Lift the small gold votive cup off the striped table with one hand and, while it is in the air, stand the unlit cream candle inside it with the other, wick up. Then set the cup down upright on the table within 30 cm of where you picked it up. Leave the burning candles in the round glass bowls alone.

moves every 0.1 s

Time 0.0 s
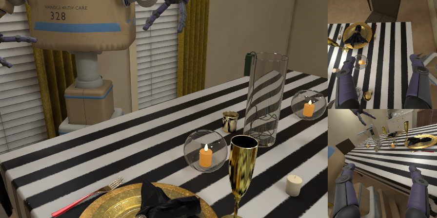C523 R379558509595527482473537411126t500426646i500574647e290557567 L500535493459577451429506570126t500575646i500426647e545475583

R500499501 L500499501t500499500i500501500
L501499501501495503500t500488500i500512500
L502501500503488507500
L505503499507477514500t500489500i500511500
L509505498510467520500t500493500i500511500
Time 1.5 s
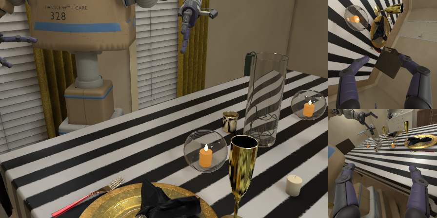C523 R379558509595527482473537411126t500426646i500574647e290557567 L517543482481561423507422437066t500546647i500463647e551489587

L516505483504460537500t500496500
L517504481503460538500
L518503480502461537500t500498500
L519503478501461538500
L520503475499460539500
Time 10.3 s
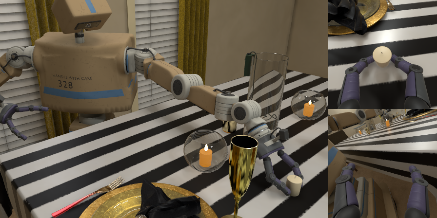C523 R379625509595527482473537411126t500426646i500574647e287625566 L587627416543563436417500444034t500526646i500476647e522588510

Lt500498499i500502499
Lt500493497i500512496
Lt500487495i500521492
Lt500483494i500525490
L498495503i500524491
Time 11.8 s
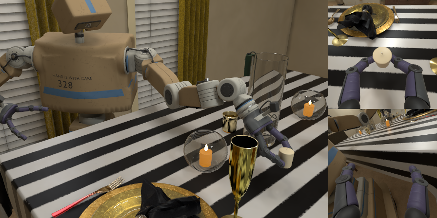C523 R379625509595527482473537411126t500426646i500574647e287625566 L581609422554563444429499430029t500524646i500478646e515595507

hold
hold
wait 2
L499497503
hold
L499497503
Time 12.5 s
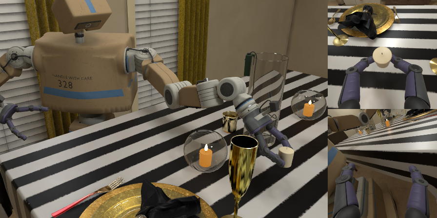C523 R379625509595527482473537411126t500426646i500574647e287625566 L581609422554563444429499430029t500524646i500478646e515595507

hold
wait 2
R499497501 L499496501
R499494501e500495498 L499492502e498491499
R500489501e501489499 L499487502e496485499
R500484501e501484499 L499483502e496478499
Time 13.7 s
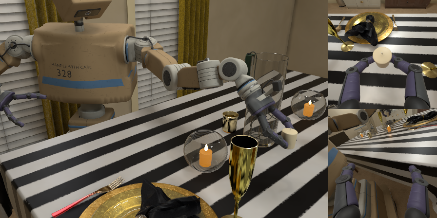C523 R379611509595526482473536411126t500426646i500574647e286611566 L581594423554563444429499430029t500524646i500478646e513577507

R500479501e502479499 L499478501e498472501
R500479501e502479499 L499478502e498472501
R500478501e501478499 L499477502e498471501
R499478501e501478499 L499477502e498471501
R499479501e502480499 L499479502e499473501
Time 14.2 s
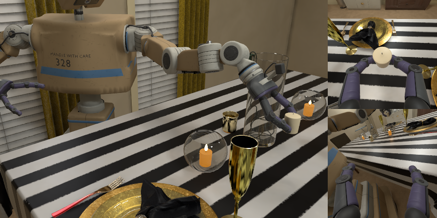C523 R379600509595526482473537411126t500426646i500574647e286599566 L581583423554563444429499430029t500524646i500478646e513563508

R499479501e502480499 L499478502e499473501
R500480502e502480499 L499479502e499473501
R500480502e502480499 L498479502e499474501
R500478501e502479498 L499477502e499472501
R499478501e501479498 L499478502e499472501
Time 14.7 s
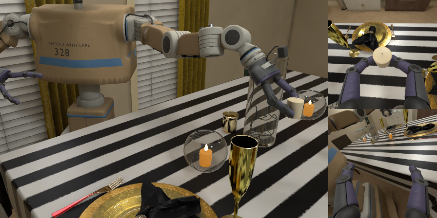C523 R379589509595526482473536411126t500426646i500574647e287589567 L581572423554563444429499430029t500524646i500478646e513549509

R499481501e501480499 L499480502e499475501
R499480501e501480499 L498479503e499474501
R500479501e502480499 L499478503e499473501
R500477501e502479498 L499477502e500471502
R499479502e502479499 L499479503e500473502
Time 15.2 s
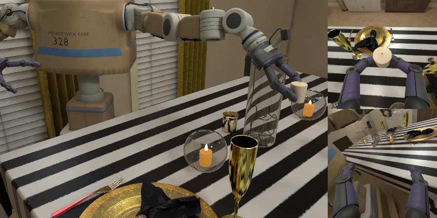C523 R379580509595526482473537411126t500426646i500574647e287578567 L581563422554563444429499430029t500524646i500478646e513535510

R499478502e501478499 L498478503e500473501
R499478501e501478499 L498478503e500473502
R500477501e501478498 L499476503e500472502
R500478501e502479498 L499477503e500473502
R499477501e502479498 L499477503e500473502
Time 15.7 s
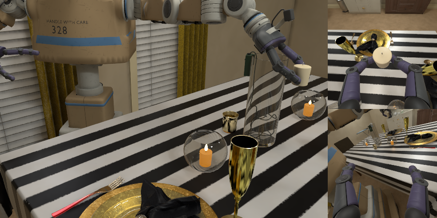C523 R379569509595526482473537411126t500426646i500574647e287567567 L581552422554563444429499430029t500524646i500478646e514521511

R499478501501500500500e501478499 L498478503e500475501
R500479501e501478499 L498478503e500477501
R500482501e502479500 L498481503e500480501
R499487502e502485501 L499487503e500485501
R499491502e501490500 L499490503e500491500
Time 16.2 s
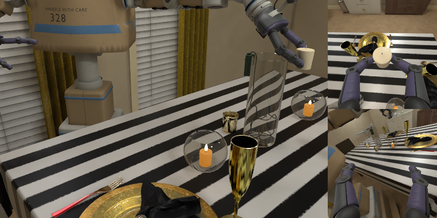C523 R379559509595527482473537411126t500426646i500574647e288556568 L581542422554563444429499430029t500524646i500478646e514510511

Le500498500
hold
hold
hold
Rt500512500i500488500 L489500502499498498500
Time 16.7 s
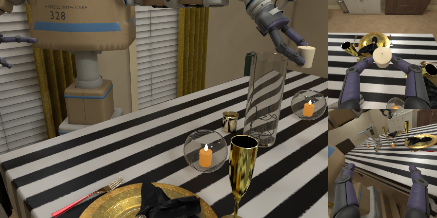C523 R379558509595527482473537411126t500426646i500574647e288555568 L581541422554563444429499430029t500524646i500478646e514510511

L478504499499497497500e482521491
Rt500511500i500489500 L463510496499495496500e471527489
R499498501t500507499i500490499 L453513494499493495500e465524490
Rt500506500i500489500 L446518494499493494500
Rt500505500i500489500 L446521496498495493500
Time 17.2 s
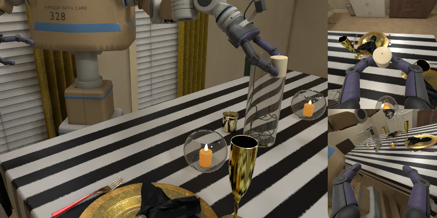C523 R379558508595527482473537411098t500441646i500556647e288555568 L563547419563558448435503424029t500524646i500478646e500523507

Rt500506500i500488500 L448525498498499492500
Rt500507500i500489500 L449529499499502492500
Rt500508500i500490500 L453532501499506492500
Rt500508500i500495500 L456534503499509492500
Rt500508500i500497500 L458538506499512492500
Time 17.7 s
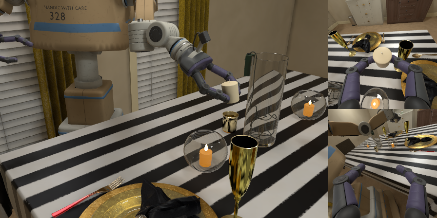C523 R379558509595527482473537411073t500452646i500541647e288555568 L538563418567547443431510428029t500524646i500478646e485545512

Rt500508500 L461538507499514492500e492549530
Rt500499500i500493499 L463539509499517492500
Rt500501500i500499500 L464538511499519493500
Rt500504499i500494499 L466532513499519495500
Rt500504500i500503500 L466529515499519496500
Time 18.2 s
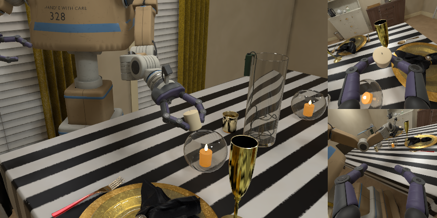C523 R379558509595527482473537411064t500457646i500537647e288555568 L518583422552539424415518451029t500524646i500478646e483569530

Rt500502500 L467525516499520496500
L467522518500520496500
L469517519501520497500e515517535
R501499501 L469515520501520498500
R504501499498499501500 L470513521502520498500
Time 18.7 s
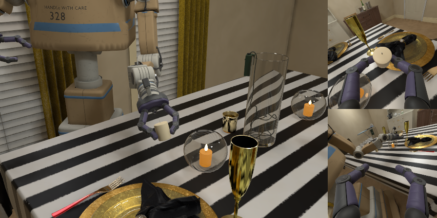C523 R379558509595527482473537411064t500460646i500540646e288555568 L499594431525537410404524483029t500524646i500478646e488580550

R507503497497499503500 L470511521502520499500
R512506494496498505500 L470509521503521499500
R516509493494496507500 L470508522503521498500
R519511491493495509500 L472506522503520498500
R521512490492495510500 L472505523503520499500e526497511
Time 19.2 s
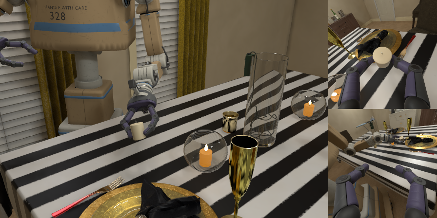C523 R384562506593533485475529408064t500460646i500540646e293555559 L484599441497540409405527515029t500524646i500478646e495583563

R522513489491495510500 L472504523503520499500e528495506
R523513489491494510500 L472504523503521498500
R522513489492493510500 L471503523503521498500
R522513489492493510500 L471502523503521499500
R522513489492494510500 L472501523504520499500
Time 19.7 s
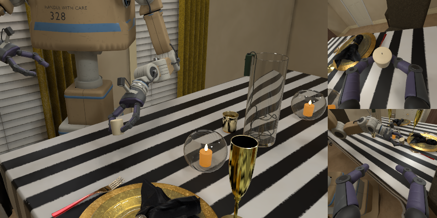C523 R397570499587548490484509402064t500460646i500540646e303554545 L466602454464546419419528551029t500524646i500478646e506581566

R522513489491493510500 L471500523504520499500
R522513489492493510500 L471499523503520498500
R521513489492493509500 L470499523503521498500
R521513489492492509500 L471498524503521499500
R521513489492492509500 L471497524504520499500
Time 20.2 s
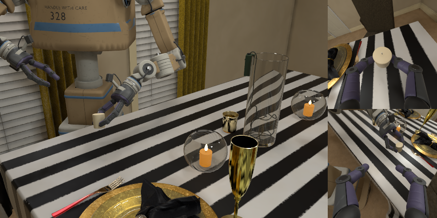C523 R407578493580559493495494400064t500460646i500540646e316549533 L451603466442551436440526576029t500524646i500478646e511578561

R522513489492492509500 L470496524504520498500
R521512490493492509500 L470495524503520498500
R518511491493493508500 L471495524503519499500
R515509492494494506500 L474495522504518499500
R512506495496495505500 L478495517503515498500
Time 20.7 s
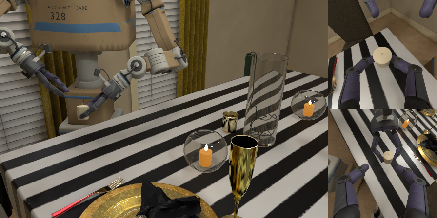C523 R418586487571570497513482403064t500460646i500540646e330543525 L433602481425556465473522594029t500524646i500478646e511575551

R508504497497497503500 L485496511502510498500
R504501499498499502500 L491497507501506499500
hold
L499497501
hold
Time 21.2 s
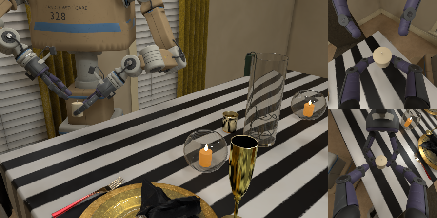C523 R421587485568573497517480404064t500460646i500540646e334541523 L429602485423558474483520596029t500524646i500478646e509574547

hold
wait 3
R499498502 L499499501
R499497503
L499499501
hold
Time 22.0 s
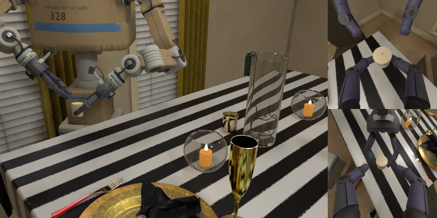C523 R421587486568573497517480403064t500460646i500540646e334541524 L429602484423558474483520596029t500524646i500478646e509574547

R499499501500499500500
Rt500504500i500496500
R502502502t500505500i500495500
R506506502t500505500
R510512502t500505500i500495500
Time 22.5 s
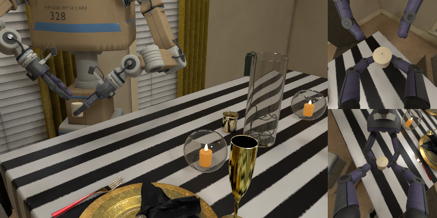C523 R421588486568573497518480404057t500463646i500537646e335541523 L429602484423558474483520596029t500524646i500478646e509574547

R513515502t500502500
R512514502t500507499i500489499
R509509501t500502500i500498500
R505505501
R502502502t500498500
